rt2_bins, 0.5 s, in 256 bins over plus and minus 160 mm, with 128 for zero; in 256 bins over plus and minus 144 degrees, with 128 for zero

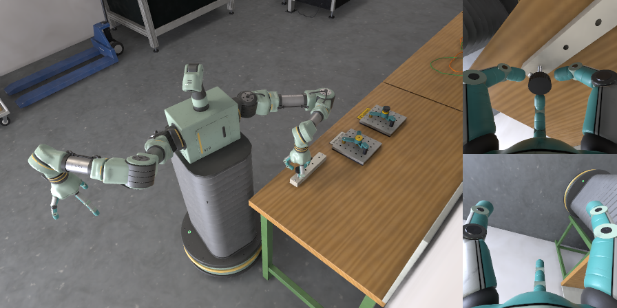R 164 -588 351, 0 0 -100, 0 100 0, 142, tips 0 -82 147, 71 41 147, -71 41 147. L 336 297 74, 0 0 -100, -1 100 0, 47, tips 0 32 133, 27 -16 133, -27 -16 133. Base. Camera 1069 -431 1264, -62 32 -72, 54 84 -8

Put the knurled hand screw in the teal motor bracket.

0 128 128 128 128 128 128 0 128 128 128 128 128 128 128 128 128 128 128 127 128 128 128 201 128 119 128 120 133 128 136 133 128 128 128 128
